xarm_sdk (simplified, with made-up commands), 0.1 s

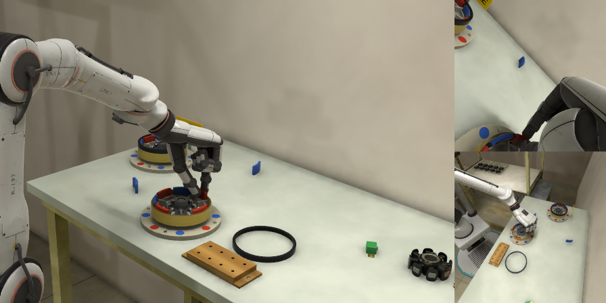R 550 310 916, 16 -17 -97, 95 31 11, 0, tips 22 54 176, 23 80 178, 9 64 90, -15 61 79, -31 59 72. Base. Camera 12 -907 1544, 41 83 -37, 90 -43 4
arm.set_servo_cartesian([550.0, 309.5, 915.8, 173.8, 12.2, 106.6])
arm.set_gripper_position(0)
arm.move_thumb(21.8, 54.2, 176.4)
arm.move_index(23.4, 79.7, 178.0)
arm.move_middle(9.3, 63.9, 89.5)
arm.move_ring(-14.6, 60.9, 79.2)
arm.move_little(-31.1, 59.2, 72.0)
base.move(0.0, 0.0, 0.0)

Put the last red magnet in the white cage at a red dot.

arm.set_servo_cartesian([550.0, 309.5, 916.4, 173.8, 12.2, 106.6])
arm.move_thumb(21.8, 52.3, 176.4)
arm.move_index(23.4, 81.6, 178.0)
arm.move_middle(9.3, 63.3, 89.6)
arm.move_ring(-14.2, 60.7, 79.6)
arm.move_little(-30.2, 58.9, 72.5)
base.move(0.1, 0.0, 0.0)
